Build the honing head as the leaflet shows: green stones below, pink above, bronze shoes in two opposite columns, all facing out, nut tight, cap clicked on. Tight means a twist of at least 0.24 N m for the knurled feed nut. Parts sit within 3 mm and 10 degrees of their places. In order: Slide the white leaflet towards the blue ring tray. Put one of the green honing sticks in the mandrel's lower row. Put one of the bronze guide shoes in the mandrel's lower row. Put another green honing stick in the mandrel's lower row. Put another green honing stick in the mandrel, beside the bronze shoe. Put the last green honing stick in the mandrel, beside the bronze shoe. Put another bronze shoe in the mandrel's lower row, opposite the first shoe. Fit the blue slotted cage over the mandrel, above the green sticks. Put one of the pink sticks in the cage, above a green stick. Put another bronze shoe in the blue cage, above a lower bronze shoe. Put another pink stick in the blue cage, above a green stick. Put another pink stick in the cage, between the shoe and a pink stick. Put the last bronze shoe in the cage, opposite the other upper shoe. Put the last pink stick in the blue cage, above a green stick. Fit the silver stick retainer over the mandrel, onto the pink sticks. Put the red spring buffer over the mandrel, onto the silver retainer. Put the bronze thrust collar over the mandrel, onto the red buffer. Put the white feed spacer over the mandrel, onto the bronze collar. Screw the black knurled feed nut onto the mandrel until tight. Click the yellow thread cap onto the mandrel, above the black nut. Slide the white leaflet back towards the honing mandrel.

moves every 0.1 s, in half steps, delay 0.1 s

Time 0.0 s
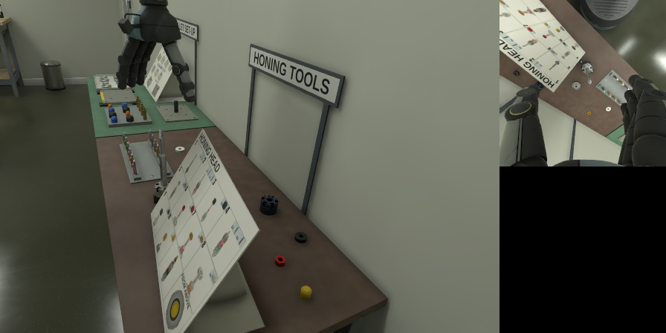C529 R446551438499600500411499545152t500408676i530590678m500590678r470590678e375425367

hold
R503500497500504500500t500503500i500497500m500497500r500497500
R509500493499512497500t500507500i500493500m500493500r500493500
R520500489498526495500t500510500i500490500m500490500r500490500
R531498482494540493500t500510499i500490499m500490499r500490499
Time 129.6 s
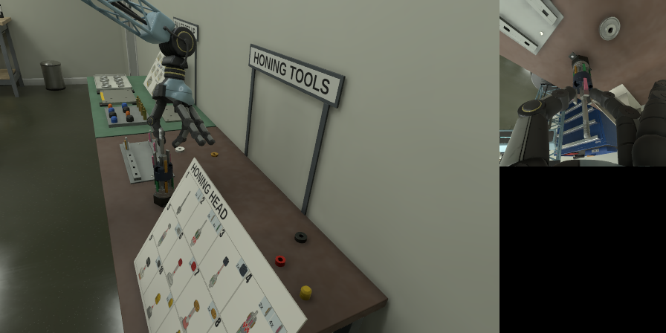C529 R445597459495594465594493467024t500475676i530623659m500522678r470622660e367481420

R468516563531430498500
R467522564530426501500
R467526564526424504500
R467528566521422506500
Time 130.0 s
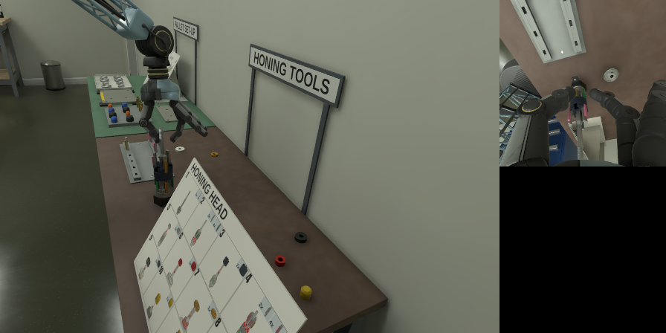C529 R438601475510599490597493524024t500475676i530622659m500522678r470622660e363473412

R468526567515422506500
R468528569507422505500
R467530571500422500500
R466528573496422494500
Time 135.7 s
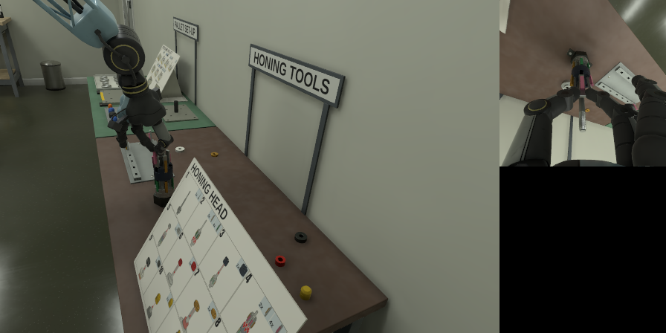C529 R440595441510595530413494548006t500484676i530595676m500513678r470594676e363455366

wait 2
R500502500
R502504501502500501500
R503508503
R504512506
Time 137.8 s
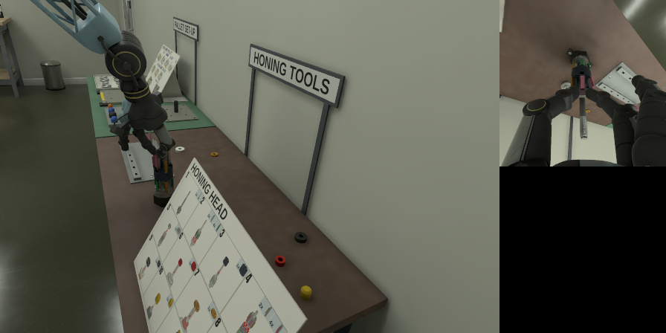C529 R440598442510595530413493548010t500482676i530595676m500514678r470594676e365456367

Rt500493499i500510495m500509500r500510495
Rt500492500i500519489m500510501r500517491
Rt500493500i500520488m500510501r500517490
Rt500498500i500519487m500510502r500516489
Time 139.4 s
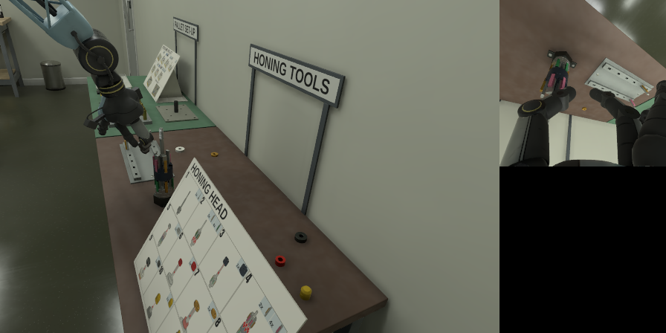C529 R424599451516594531420494560024t500475676i530625657m500523678r470622660e356454367

R446530564503514497500e503508540
R452528569503512497500e506512543
R459526570503514497500r500505496e501514550
R457524573503514499500e494516556
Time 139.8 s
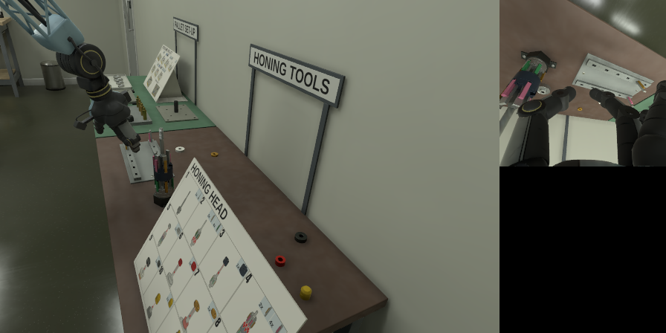C529 R413605465521593531427494568024t500475676i530625657m500523678r470621660e356456375

R458522578503512497500e490518563
R461522579503512497500r500501499e486520566
R459522585503514497500e485524569
R459522589503516497500e487528570
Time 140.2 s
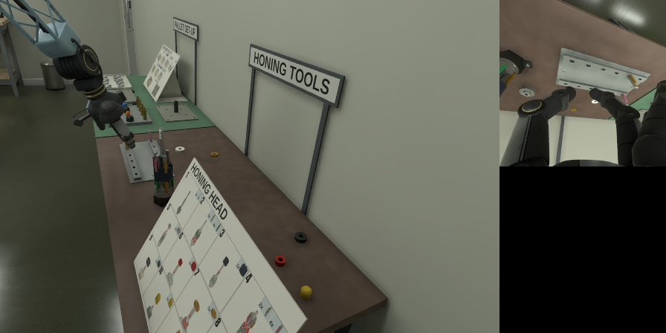C529 R405610480526592531433494574024t500475676i530625657m500523678r470625656e354460389

R458522593503516497500e485532574
R457522595503516497500e475534578
R459522591503516497500e465536576
R462520584503514497500e462538571
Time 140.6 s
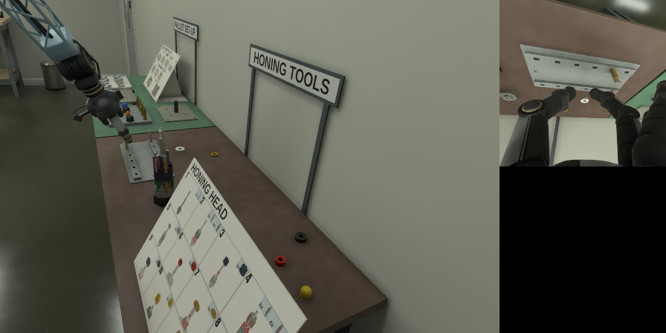C529 R395615502532591528443494582024t500475676i530625657m500523678r470625657e351467405

R468520573503512497500e466538562
R474520565503512497500e468536556
R478520549502508496500e476530544
R485518531502506496500
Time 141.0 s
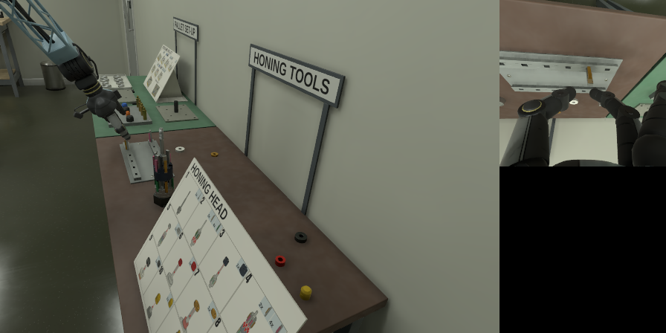C529 R389620518536590526452494587024t500475676i530625657m500523678r470625657e344475419

R494512515
hold
R500500500
hold
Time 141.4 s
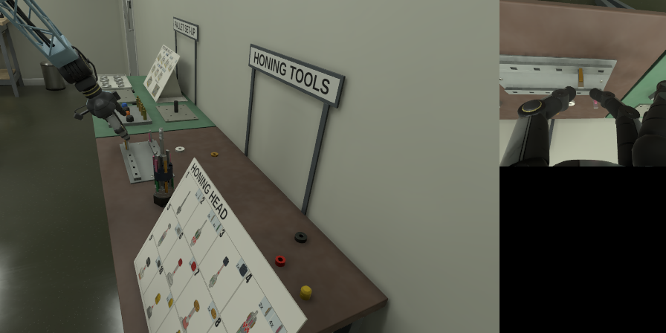C529 R387622521538589525453494588024t500475676i530625657m500523678r470625657e342478424

hold
R502508496
R502516494t500501500m500497500
R502520496t500505500m500494500
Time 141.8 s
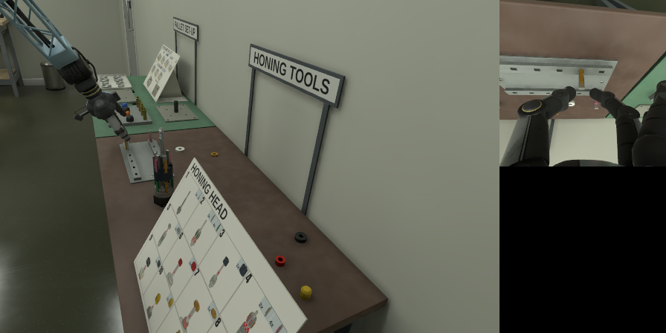C529 R387623520538589526453494588024t500476676i530625657m500523678r470625657e341479424

R501518498
R501514498m500494499
R500508500t500504500m500494499
R500502500502498501500t500504500m500495500
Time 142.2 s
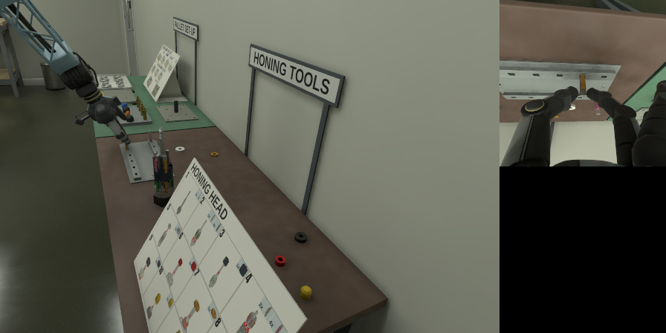C529 R388627520538589526453494588013t500480676i530625657m500516678r470625657e341480426

Rt500504500m500495500
Rt500501500i500499501m500497499r500499501
Rt500505498i500495504m500490496r500496504
R500498500t500509495i500493506m500484492r500493506
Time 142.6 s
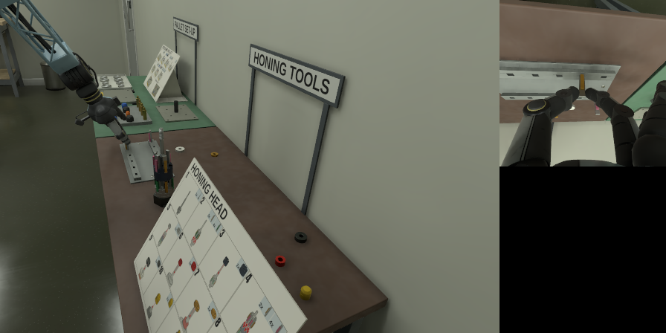C529 R388627520537589527453493588009t500482676i530625657m500514678r470625657e341480426

R500488500t500511495i500493506m500484492r500492507
R500478500t500512495i500492506m500483492r500490508
R501466498499502502500i500492506m500484493r500492506
R503460493499504502500t500511496i500492506
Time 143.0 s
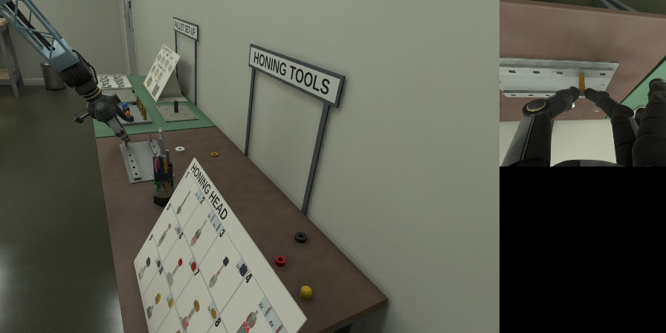C529 R387624520537589527452493588006t500483675i530617663m500512677r470616665e341479425

R515458480498512506500i500492505r500495503
R527462466494524509500i500492505
R548464446495538513500i500492505r500498501
R559464429495548517500i500492504r500495503
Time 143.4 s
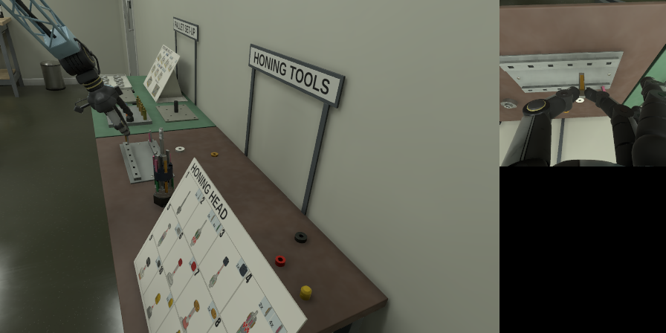C529 R392615514536591520465493593006t500483675i530606671m500512677r470608670e345475419

R569462416496556520500
R576462408497562518500
R579462402499564513500i500495502r500497502
R579462401500564506500
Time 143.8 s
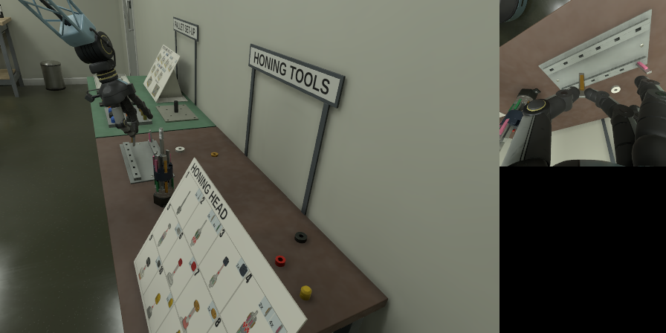C529 R406607496529596505507493599006t500483675i530599674m500512677r470604673e352470409

R576462404499564502500
R575464407497564497500
R570466414494560493500r500501499
R565470421491554490500
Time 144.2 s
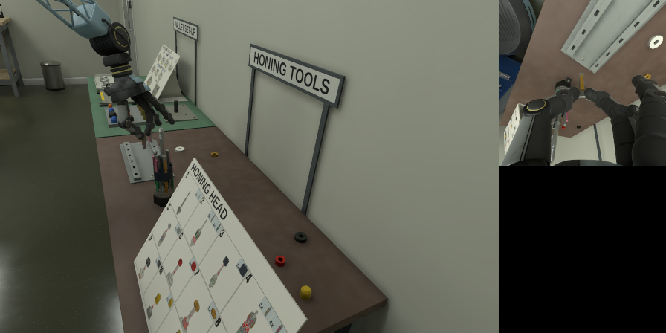C529 R422599475528596491552493585006t500483675i530595676m500512677r470602674e354465402

R560474427489548489500
R552478435489544491500r500498501
R547486443490536494500
R539496453491528494500
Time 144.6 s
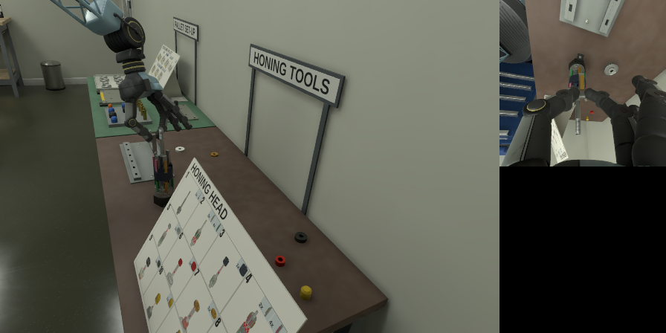C529 R434594460527593476578494563006t500483675i530595676m500512677r470602673e354465401

R527506466493520495500
R518510477495512496500
R509506489
hold
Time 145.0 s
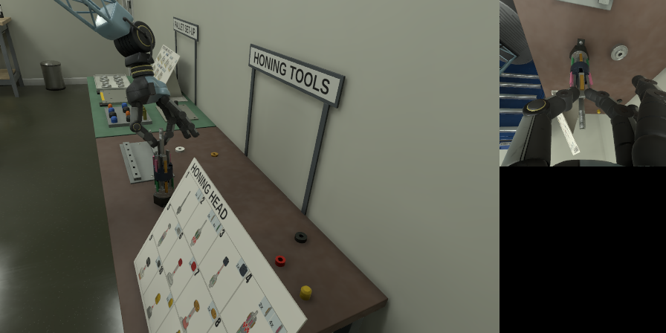C529 R440595453526591469585494552006t500483675i530595676m500512677r470601674e356467404

hold
hold
hold
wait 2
R499504502496500500500
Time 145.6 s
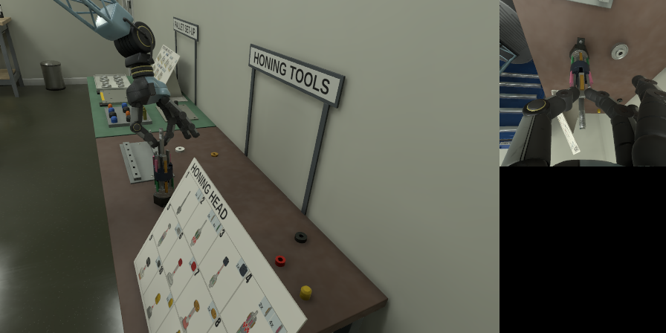C529 R440595453526591468585494552006t500483675i530595676m500512677r470601674e356467404

R499506502493500501500
R500512500494500500500
R503512493
R502508494500500500500
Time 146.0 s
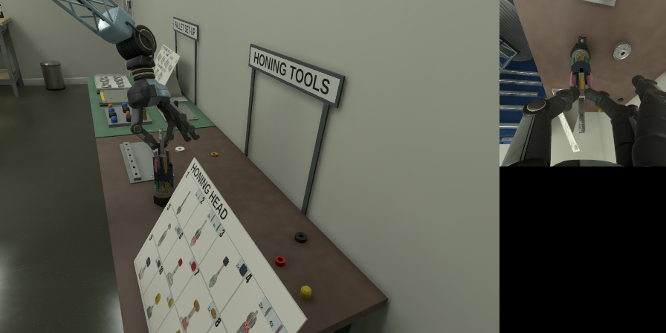C529 R440597453526590465585496553006t500483675i530595676m500512677r470601674e357469407

R500504500
hold
hold
hold
